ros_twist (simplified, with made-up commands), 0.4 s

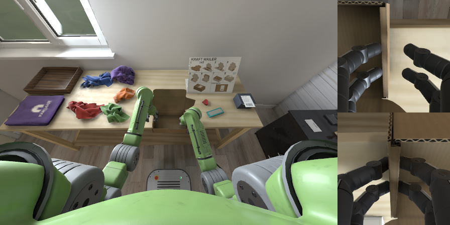R 480 -127 855, 34 0 -94, -1 100 0, 2, tips 18 -9 145, 18 10 146, -18 9 145, -18 -10 145. L 488 122 898, -1 0 -100, 3 100 0, 27, tips 19 20 146, 18 -23 148, -18 -24 148, -18 20 147. Base. Head 0 58. Camera 100 -1 1599, 53 0 -85, -1 -100 0

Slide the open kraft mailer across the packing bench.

right_twist: {linear: {x: 0.000, y: 0.000, z: 0.000}, angular: {x: 0.00, y: 0.00, z: 0.00}}
right_gripper: {position: 0.000}
right_thumb: {thumb_x: 0.000, thumb_y: 0.000, thumb_z: 0.000}
right_index: {index_x: 0.000, index_y: 0.000, index_z: 0.000}
right_middle: {middle_x: 0.000, middle_y: 0.000, middle_z: 0.000}
right_ring: {ring_x: 0.000, ring_y: 0.000, ring_z: 0.000}
left_twist: {linear: {x: -0.001, y: 0.001, z: -0.036}, angular: {x: 0.00, y: 0.00, z: 0.00}}
left_gripper: {position: 0.024}
left_thumb: {thumb_x: 0.000, thumb_y: 0.000, thumb_z: 0.000}
left_index: {index_x: 0.000, index_y: 0.000, index_z: 0.000}
left_middle: {middle_x: 0.000, middle_y: 0.000, middle_z: 0.000}
left_ring: {ring_x: 0.000, ring_y: 0.000, ring_z: 0.000}
cmd_vel: {linear: {x: 0.000, y: 0.000}, angular: {z: 0.000}}
head: {pan: 0.00, tilt: 0.00}
